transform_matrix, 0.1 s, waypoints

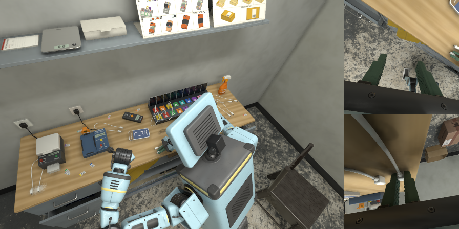R 465 47 816, 24 72 -65, -95 32 1, 10. L 434 338 1101, 25 0 -97, 0 -100 0, 55. Base. Camera 27 444 2036, 41 -47 -78, -70 -71 6
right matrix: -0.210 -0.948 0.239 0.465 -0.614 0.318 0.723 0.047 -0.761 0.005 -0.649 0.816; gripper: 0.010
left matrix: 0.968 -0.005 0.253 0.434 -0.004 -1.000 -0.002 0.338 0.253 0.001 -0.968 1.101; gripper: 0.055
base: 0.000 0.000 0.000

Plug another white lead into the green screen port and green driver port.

right matrix: -0.213 -0.947 0.241 0.466 -0.614 0.321 0.721 0.047 -0.760 0.005 -0.650 0.825; gripper: 0.000
left matrix: 0.967 -0.005 0.253 0.433 -0.004 -1.000 -0.003 0.339 0.253 0.002 -0.967 1.101
